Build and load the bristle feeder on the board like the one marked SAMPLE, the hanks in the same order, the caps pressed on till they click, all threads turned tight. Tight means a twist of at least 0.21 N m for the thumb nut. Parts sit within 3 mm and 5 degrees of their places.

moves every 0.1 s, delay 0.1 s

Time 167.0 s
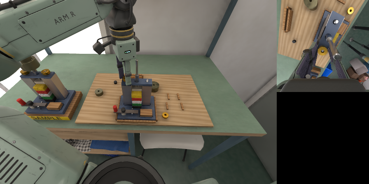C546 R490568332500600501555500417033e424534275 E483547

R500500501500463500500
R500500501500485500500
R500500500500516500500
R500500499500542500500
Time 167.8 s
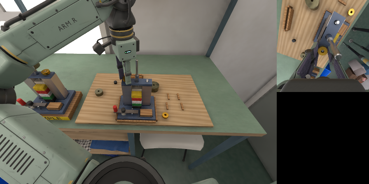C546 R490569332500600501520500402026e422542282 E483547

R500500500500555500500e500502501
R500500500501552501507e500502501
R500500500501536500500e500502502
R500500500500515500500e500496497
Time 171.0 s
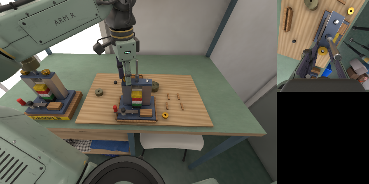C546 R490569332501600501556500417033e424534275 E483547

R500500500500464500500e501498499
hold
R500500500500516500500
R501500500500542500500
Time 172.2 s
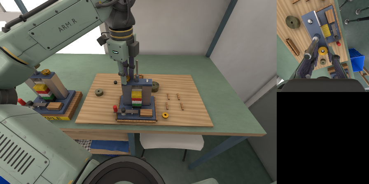C546 R490569332501600501447501415026e422541281 E483547

R500500499500502500500
hold
R500500499500500500510
R500500499500504500507
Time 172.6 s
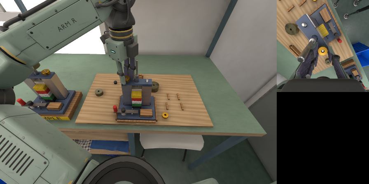C546 R490569332500600501443501418026e422541281 E483547

hold
R501500501500482500500
R501500500500458500500e504475481
R500500500500447500500
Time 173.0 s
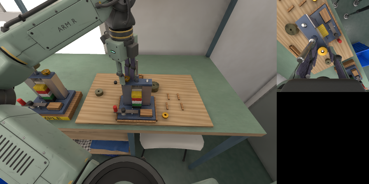C546 R490569332500600501457501410033e423537278 E483547

R500499500500445500500e503486489
R500500500500445499500e500499498
R500500501500445499500e499502501
R500500500500445500500e500500500
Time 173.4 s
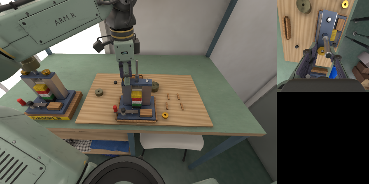C546 R490569331500600501537501407033e424533275 E483547

R500500500500448500490e500501501
R500500501500462500500
hold
R500500500500516500500
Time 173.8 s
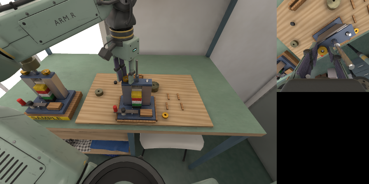C546 R490569332500600501585501447027e424532275 E483547

R500500499500542500500
R500500499500554500500e495528521
R500500499500556500500e498516512
R500500499500556500500e499504503
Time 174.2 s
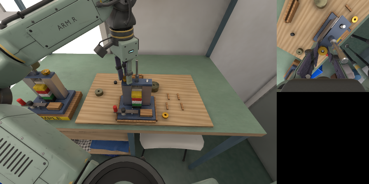C546 R490569331500600501540501408026e422542282 E483547

R500500499500555500500e500500500
R500500499500556501500e500502502
R500500500500552501507e500502502
R500500500500538500500e500502501
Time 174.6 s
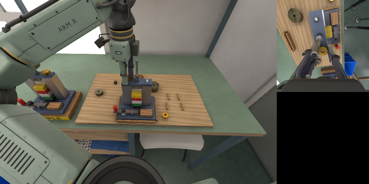C546 R490569331500600501460501408027e422543282 E483547

Re500496496
R500500500500484500500e502483487
R500500500500458500500e504472478
R500500499500447500500e505475480
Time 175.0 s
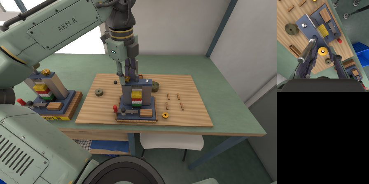C546 R490569332500600501456501410033e423536277 E483547

R500500500500444499500e502490491
R500500501500444499500e499502501
R500500501500444499500e499503502
R501499500500445500500e501498499
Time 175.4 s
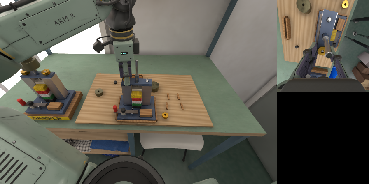C546 R490569332500600501537501407033e423534275 E483547

R501499500500448500479e501497498
R500500500500463500500
R499501500500485500500e499504503
R500500500500515500500
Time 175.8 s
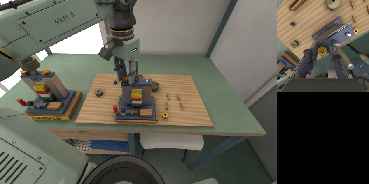C546 R490569332500600501585501447027e424533275 E483547

R500500499500542500500
R500500499500554500500e496525519
R500500499500556500500e499509507
R500500499500556500500e500501501
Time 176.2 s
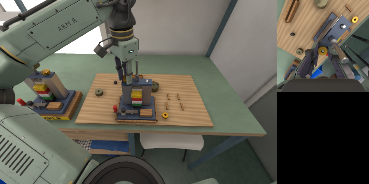C546 R490569331500600501540501408026e422542282 E483547

R500500499500555501500e500502502
R500500499500556501500e500500500
R500500499500553500510e501497498
R500500499500537500508
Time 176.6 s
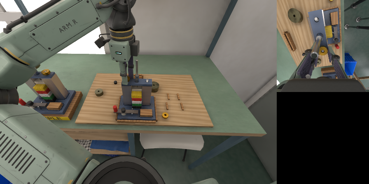C546 R490569331500600501459501409026e422542282 E483547

Re500501501
R500500500500484500500
R500500500500459500500e504475481
R500500500500447500500
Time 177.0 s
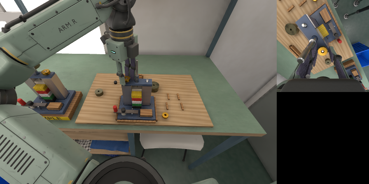C546 R490569331500600501456501410034e423538278 E483547

R500500501500444500500e504483487
R500500501500445499500e501497497
R501500501500445499500e500500500
R500500500500445499500e499502502
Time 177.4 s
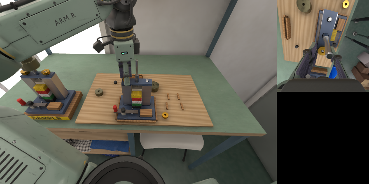C546 R490569332500600501537501407034e424533275 E483547

R500500500500448500478e500499500
R500500500500463500500e500500500
hold
R500500500500516500500
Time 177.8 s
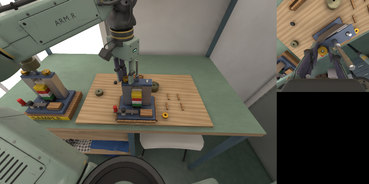C546 R490569332500600501585501448027e424534275 E483547

R500500500500542500500
R500500500500554500500e496527521
R500500500500556500500e499512510
R500500500500556500500e501499500
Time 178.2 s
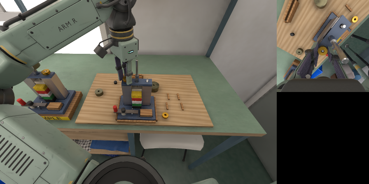C546 R490569332500600501540501408026e422542282 E483547

R500500499500556500500e501498499
R500500499500554501500e500501501
R500500499500552501500e500498499
R500500500500533500500e500497497
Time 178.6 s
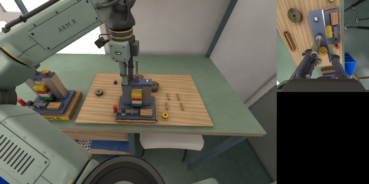C546 R490569331500600501461501408026e422542282 E483547

R500500500500513500500
hold
hold
R500499499500504500510
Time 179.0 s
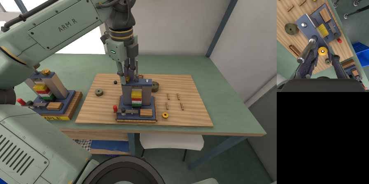C546 R490569332500600501443501418026e422541281 E483547

R500499499500504500508
R500499500500483500500e501489492
R500500500500458500500
R501500500500446500500
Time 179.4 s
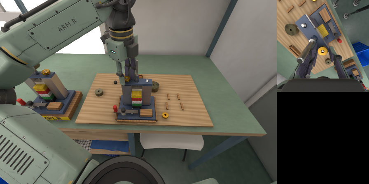C546 R490569332500600501456501410034e423538278 E483547

R501500500500445499500e504485488
R500500501500444499500e501496495
R500500501500445499500e500501500
R500500500500444500500e500500500
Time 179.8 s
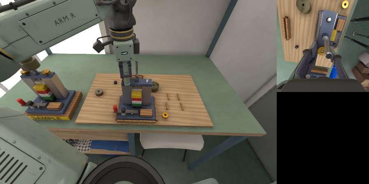C546 R490569332500600501536501407034e424533275 E483547

R500500500500447500478e500500501
R500500500500463500500
hold
R500500500500515500500
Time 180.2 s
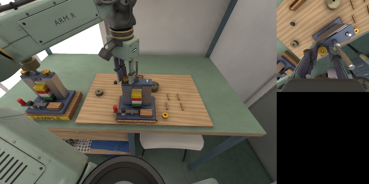C546 R490569332500600501585501447027e424532274 E483547

R500500499500542500500
R500500499500554500500e495529523
R500500499500556500500e498516513
R500500499500556500500e500504503
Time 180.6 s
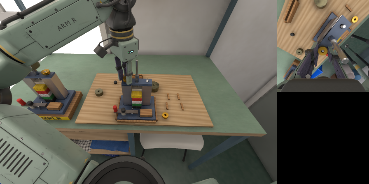C546 R490569331500600501541501409026e422542282 E483547

R500500499500556501500e501499500
R500500499500556501500e500502502
R500500499500554500500e500502502
R500500500500533500500
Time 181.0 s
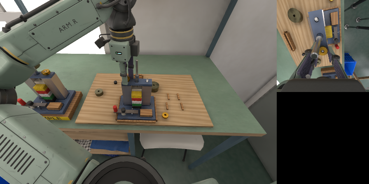C546 R490569331500600501461501408026e422543282 E483547

hold
R500500499500503500500
hold
hold
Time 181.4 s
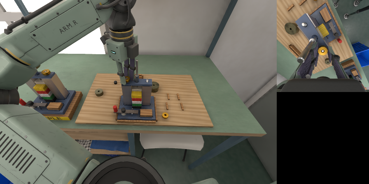C546 R490569332500600501443501418026e422543283 E483547

R501499499500504500510e500499499
R501499499500504500508e501494495
R500499499500484500500e502483486
R500500500500459499500e504473479
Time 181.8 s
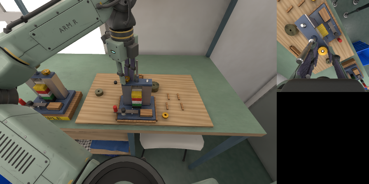C546 R490569331500600501443501418033e422539280 E483547

R500500500500447499500e505476481
R500500500500447499479e502491492
R500500501500464499500
R500500501500483500500e500500501
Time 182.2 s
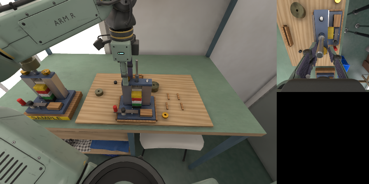C546 R490569331500600501512501401028e423533275 E483547

R500500500500508500500
R501500500500527500500e497516513
R501500500500536500500
R500500499500538500500e498520517
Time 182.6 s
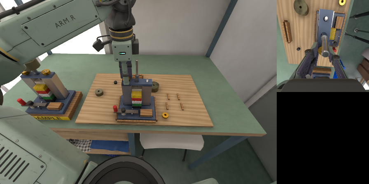C546 R490569332500600501494501400027e422539279 E483547

R500500499500538500500e499511509
R501500499500536500500e500503503
R501500499500524500500
R500500500500509500500
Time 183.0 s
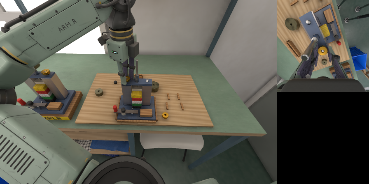C546 R490569332500600501446501416026e422542282 E483547

hold
hold
R500500500500501500510
R500500499500501500508
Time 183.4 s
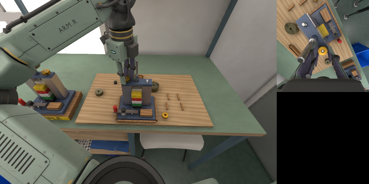C546 R490569332500600501444501417026e422543282 E483547

hold
R500500500500501500500
hold
hold
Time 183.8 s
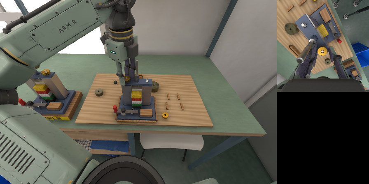C546 R490569331500600501443501418034e422543282 E483547

hold
R500494500
R500487499
R496482497
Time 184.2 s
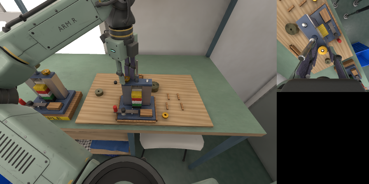C546 R490566331500600501443501418034e422542282 E483547

R492480493500500500508e500491490
R486485485e494495482
R483492477e490495471
R488502473e489494466
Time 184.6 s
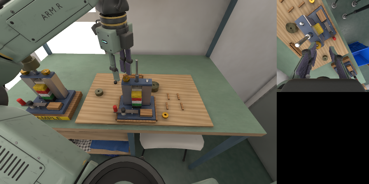C546 R484560325501600501443501418042e420539275 E483547

R498510473e491498473
R513518474e495501486
R525524475e499500496
R534527478499498500500e503500510
